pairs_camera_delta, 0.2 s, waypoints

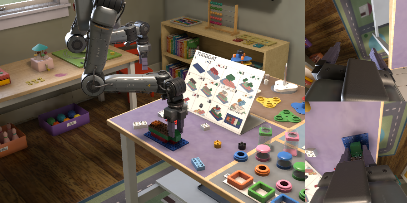R 99 129 1763, 3 90 44, -75 31 -58, 40. L -51 -205 2292, 3 90 44, 17 42 -89, 94. Base. Camera 952, -3 -90 -44

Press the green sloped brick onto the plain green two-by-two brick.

R: position x=+0 y=+0 z=+0 rotation rx=-0.1 ry=-0.1 rz=-0.2 grip=+3 | L: position x=+0 y=+1 z=+0 | base forward=+0 left=+0 turn_left=+0.0
